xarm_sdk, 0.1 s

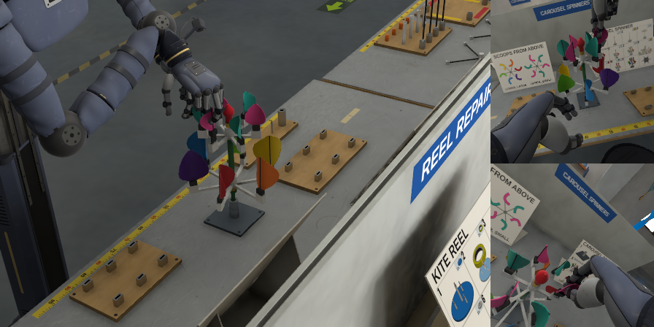R 426 35 321, 7 -3 -100, 93 -36 8, 0, tips 15 41 124, 24 50 125, 7 52 125, -10 43 56, -22 41 51. L 258 218 209, -4 -42 -91, -100 9 0, 33, tips 15 -23 125, 23 -70 125, 6 -71 125, -10 -41 66, -22 -39 60. Base. Camera 983 -1290 1139, -29 78 -55, 95 31 -5
right.set_servo_cartesian([426.1, 34.7, 320.6, 175.5, 0.3, 68.8])
right.set_gripper_position(0)
right.move_thumb(14.9, 41.0, 123.8)
right.move_index(24.3, 49.7, 125.1)
right.move_middle(6.9, 51.8, 124.7)
right.move_ring(-10.1, 42.9, 55.9)
right.move_little(-22.0, 41.4, 50.8)
left.set_servo_cartesian([257.9, 218.2, 208.8, -179.8, -24.9, -95.3])
left.set_gripper_position(291)
left.move_thumb(14.8, -22.8, 124.6)
left.move_index(23.4, -70.3, 125.1)
left.move_middle(6.2, -71.0, 125.3)
left.move_ring(-10.1, -40.5, 65.9)
left.move_little(-21.7, -39.5, 59.7)
base.move(0.0, 0.0, 0.0)

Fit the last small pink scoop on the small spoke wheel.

right.set_servo_cartesian([425.3, 34.1, 310.8, 175.5, 0.4, 68.9])
right.move_thumb(17.7, 56.9, 117.8)
right.move_index(21.4, 41.3, 121.4)
right.move_middle(5.5, 44.9, 120.9)
right.move_ring(-10.4, 42.3, 56.2)
right.move_little(-21.5, 41.5, 51.1)
left.set_servo_cartesian([257.5, 217.9, 209.1, -179.8, -24.9, -95.3])
left.move_thumb(14.7, -22.5, 124.7)
left.move_middle(6.1, -70.9, 125.8)
left.move_ring(-10.2, -40.6, 65.9)
left.move_little(-21.5, -39.5, 59.7)
